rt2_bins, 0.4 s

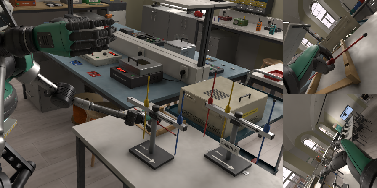R 441 -199 682, 76 63 15, 62 -77 10, 96, tips 15 -12 123, 21 106 124, 4 106 125, -13 107 122, -28 104 102. L 643 494 31, 28 53 -80, -62 -54 -57, 17, tips 15 -32 124, 23 -64 125, 7 -64 125, -10 -40 60, -21 -39 55. Base. Camera 558 -868 822, 0 91 -42, 100 4 7

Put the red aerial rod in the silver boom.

0 128 128 128 128 128 128 0 128 128 128 128 128 128 128 128 128 128 128 128 128 128 128 117 128 134 128 128 128 249 128 129 129 128 128 128 128 128 128 128 127 126 127 127 126 128 128 128
